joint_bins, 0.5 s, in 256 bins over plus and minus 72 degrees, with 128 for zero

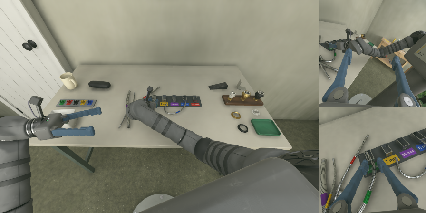R joints 29 8 -43 92 115 115 33, 636 -167 32, 66 -47 -59, -58 -82 1, 26. L joints 15 22 1 109 -105 111 -71, 429 111 238, -10 -99 -7, -93 7 37, 124. Camera 94 -25 624, 62 -21 -75, -32 -95 0

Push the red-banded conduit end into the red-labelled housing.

147 115 133 94 121 134 138 54 128 128 128 128 128 128 128 255
